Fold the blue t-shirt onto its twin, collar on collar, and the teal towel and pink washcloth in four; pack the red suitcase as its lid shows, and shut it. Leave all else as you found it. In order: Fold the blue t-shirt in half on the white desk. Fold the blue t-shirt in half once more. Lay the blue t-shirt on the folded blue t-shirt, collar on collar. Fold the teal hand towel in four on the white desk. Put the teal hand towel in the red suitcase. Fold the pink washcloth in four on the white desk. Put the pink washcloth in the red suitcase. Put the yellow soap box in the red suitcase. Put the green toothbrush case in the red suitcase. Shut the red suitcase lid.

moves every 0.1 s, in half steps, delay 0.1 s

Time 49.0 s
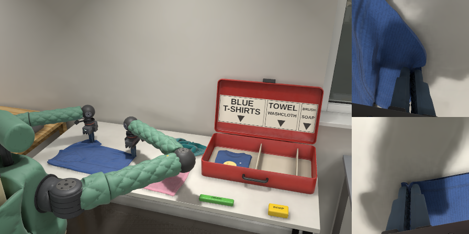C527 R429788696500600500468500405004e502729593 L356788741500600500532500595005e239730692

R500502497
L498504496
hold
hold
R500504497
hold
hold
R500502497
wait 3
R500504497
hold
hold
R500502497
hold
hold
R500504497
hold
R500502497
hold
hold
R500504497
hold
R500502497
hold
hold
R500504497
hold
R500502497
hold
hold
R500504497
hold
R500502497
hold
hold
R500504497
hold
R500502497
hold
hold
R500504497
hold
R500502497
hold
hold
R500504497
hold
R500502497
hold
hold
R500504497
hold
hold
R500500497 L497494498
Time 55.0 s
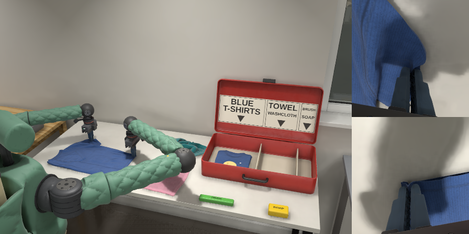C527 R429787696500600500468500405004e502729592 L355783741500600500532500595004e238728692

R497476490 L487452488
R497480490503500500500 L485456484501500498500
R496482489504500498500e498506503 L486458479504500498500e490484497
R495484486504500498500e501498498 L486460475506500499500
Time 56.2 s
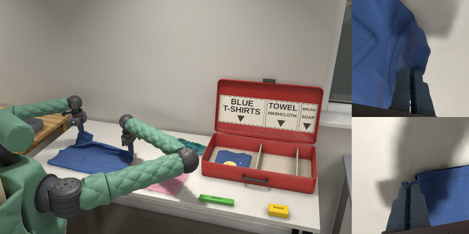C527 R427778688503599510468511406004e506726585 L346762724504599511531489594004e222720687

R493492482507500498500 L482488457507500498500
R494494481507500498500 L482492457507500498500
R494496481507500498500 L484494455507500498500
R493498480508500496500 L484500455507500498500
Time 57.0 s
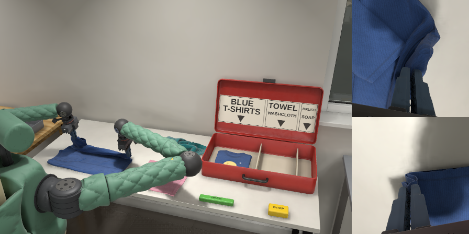C527 R424778681507597522469523408004e509726579 L339763707508597522530476592004e210720681

R495504484507498498500 L486514459507500498500e482504491
R495504484508500496500 L486518459507500498500e482508491
R495508484508500496500e504504495 L486522462508500499500
R495506486510500497500 L488524463510500497500
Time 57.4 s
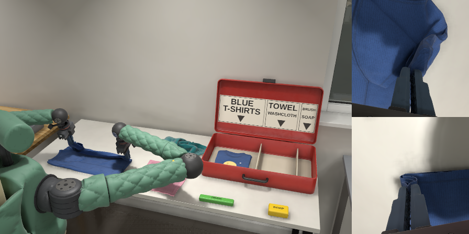C527 R423779678509596528470529409004e510727577 L336767699509596528530471591004e206721679

R495506486508500499500 L488526466508500496500
R495508486508500499500 L490530467507500498500
R497510488507500498500 L490532470507500498500
R497510490508500496500 L489532472510500497500
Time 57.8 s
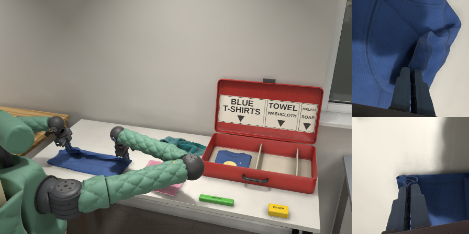C527 R422781675511594533470535411004e511728574 L334774692511594533529465589004e202725677

R496510489510500497500 L489532472510500497500
R496510489510500497500 L492536471507502498500e494518495
R497512490507500498500 L494536475504500498500
R499512492504500498500 L494530481504500498500
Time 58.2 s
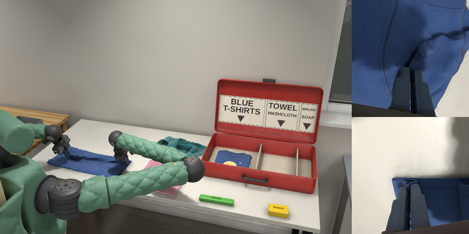C527 R421784674513591539471541413004e512729572 L332781687513592538529460587004e200728676

R499510494503500500500 L495524486504500498500
R500500497 L498510493
hold
hold
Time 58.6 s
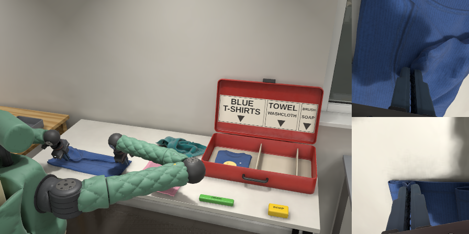C527 R421786673513591540471542414004e512730572 L332785686514591540528458586004e199731675

R498498499
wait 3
R500496497501500498526 L498494499502500501526
R500494497
R498492499 L498492499
R500492500
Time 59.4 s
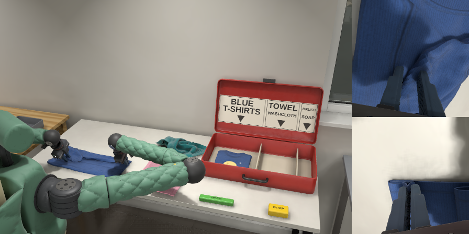C527 R421785673513591540471542414022e512730572 L332784686514591540528458586030e199730675

R500492500 L501492498
R501492498 L501492498
hold
hold
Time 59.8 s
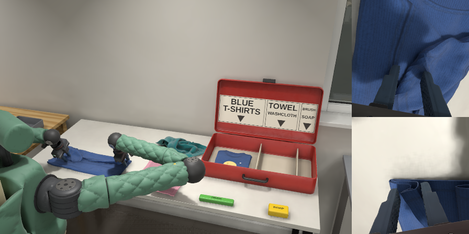C527 R422784673513591540471542414030e512729572 L332783686514591540528458586030e199730675

hold
R494482488500500500510 L496484489500500500510
R488466479500500500514 L492468481500500500514
R480450470499502502500 L484452488500502500500
R471446466496506502500 L479446502499506502500
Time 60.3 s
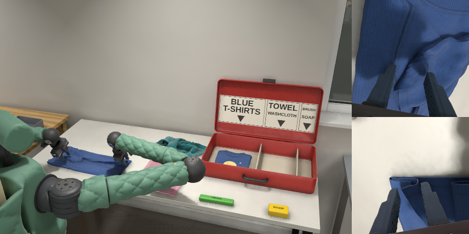C527 R420780670513591540471542414044e512727571 L331779684514591540529458586044e198727674

R470456470494512505500 L479456514494514505500
R471468478491520508500 L483468522491522508500
R474478481488524509500 L484476528490526510500
R472476481488524509500 L483476532490528510500
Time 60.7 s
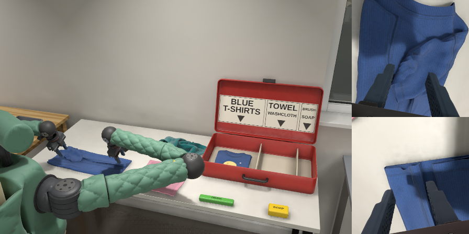C527 R414772665513593534461537416044e510724576 L327771687514593534540463584044e193724671

R468472479488526509500 L481474536488528509500e492482491
R467472478488526509500 L481472536490526510500
R464470478490524510500 L478470539490526510500
R467472478490524510500 L480472540490528510500
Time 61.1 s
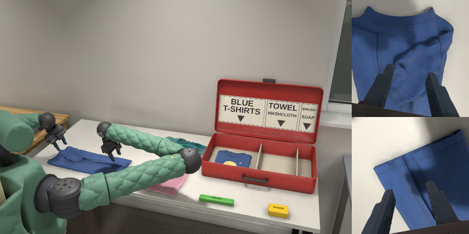C527 R408767661512596524444527422044e507722582 L323767695513596524558473577044e191720669

R467470478488524509500 L479470542490528510500
R464470478488524509500 L479472542490528510500
R464470478488524509500 L479472542490528510500
R464470478488526509500 L479470542490526510500
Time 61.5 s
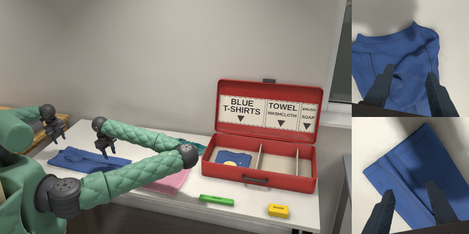C527 R400761657509598515430517431044e504719589 L318761704510598514574483565044e190718669

R465470476490526510500e484488525 L479468542490526510500
R464470475490524510500e485486524 L479468542490528510500e520488513
R464470475490524510500 L479470542490528510500e522484514
R466470479490524510500 L478470539490526510500e524486515
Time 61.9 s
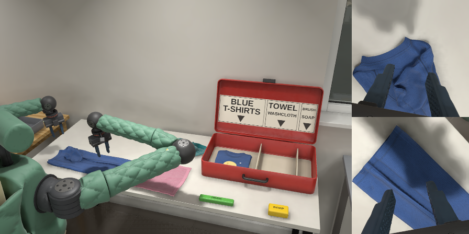C527 R393755653505600506417507444044e501716593 L314756713505600505587493550044e193715671

R473476482491520508500 L484476531494522508500
R480480487492514507500 L488482523495516506500
R489488492 L494488511498508503500
R496494495499502502500
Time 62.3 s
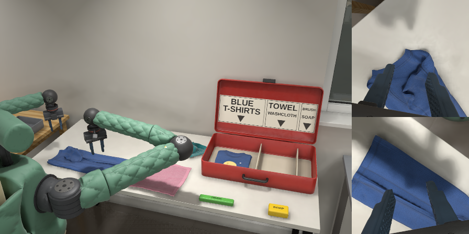C527 R387751650500600500411500455044e499714596 L310752720500600500593500537044e195714672

hold
hold
hold
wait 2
R502500497 L502498497
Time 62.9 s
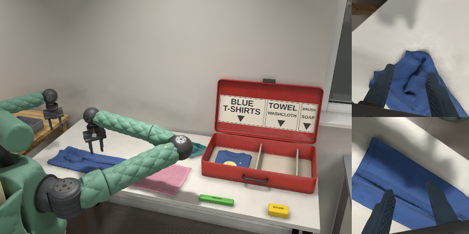C527 R387751650500600500411500455044e499714596 L310751720500600500593500537044e195714672

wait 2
R501498498 L501496498
hold
R498498499500502500494 L501498498500500500494
R485500504500506500500 L505502496500504500500
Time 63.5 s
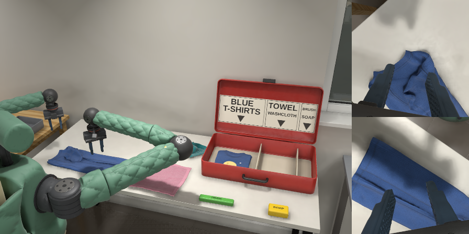C527 R387752650500600500411500455044e499714596 L311752720500600500593500537044e195714672

R466504512500510500500 L508506496500510500500
R443510522500514500500 L511512496502514501500
R426514529500520500500 L512518497502518501500
R417516530500522500500 L514520495500520500500
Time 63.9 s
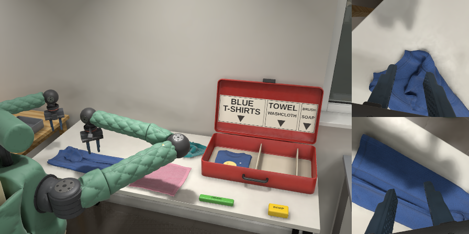C527 R379753653500600499407500463038e492714606 L312754719500600500595500530038e196715673

R414516531500524500500 L515518494500520500500
R420516530502522501500e434502568 L515516494500520500500
R420514530502522501500 L516518495500520500500
R417514530502522501500 L516520495500520500500
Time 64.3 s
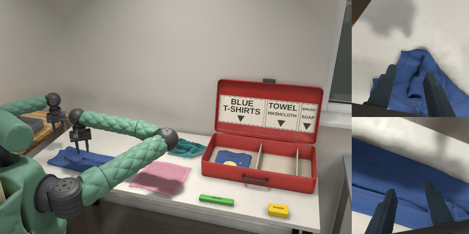C527 R361757660500600499402500479038e478714621 L315759719500600500599500516038e198717674

R417516530500522500500 L514520495500520500500
R417516530501524498500 L514518495500520500500
R419516532503524500500 L515518494503520500500
R420516530502524501500e424510551 L515520494503520500500
